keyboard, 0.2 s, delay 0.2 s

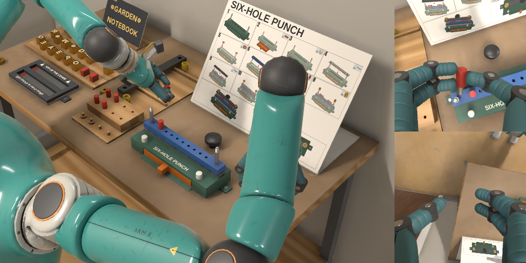R 130 696 682, 0 100 0, -86 0 51, 40, tips 0 -29 146, 12 28 146, -12 28 146. L -67 756 1073, 54 75 39, 45 13 -88, 9, tips 0 15 129, 12 -11 130, -12 -11 130. Base. Camera 909, 0 64 77, 100 -1 0

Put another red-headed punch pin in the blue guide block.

L> d11 r3 s17 i4 q3 l7 x9
